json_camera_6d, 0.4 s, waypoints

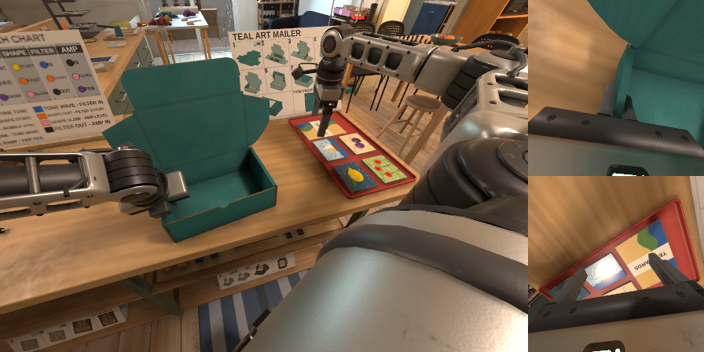R 168 -169 607, -2 69 72, 3 -72 69, 110. L -226 60 465, -20 29 94, 91 -29 29, 9. Base. Head -42 46. Camera 399, 0 -70 -72
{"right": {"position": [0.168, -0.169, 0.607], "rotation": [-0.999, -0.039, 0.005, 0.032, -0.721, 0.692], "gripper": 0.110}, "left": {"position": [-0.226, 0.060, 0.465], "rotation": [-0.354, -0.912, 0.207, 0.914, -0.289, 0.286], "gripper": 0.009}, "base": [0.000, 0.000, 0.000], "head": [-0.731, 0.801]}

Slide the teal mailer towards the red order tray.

{"right": {"position": [0.201, -0.202, 0.668], "rotation": [-0.963, 0.191, -0.189, -0.269, -0.695, 0.667], "gripper": 0.110}, "left": {"position": [-0.165, 0.045, 0.478], "rotation": [-0.313, -0.924, 0.220, 0.933, -0.256, 0.254], "gripper": 0.000}, "base": [0.000, 0.000, 0.000], "head": [-0.731, 0.801]}
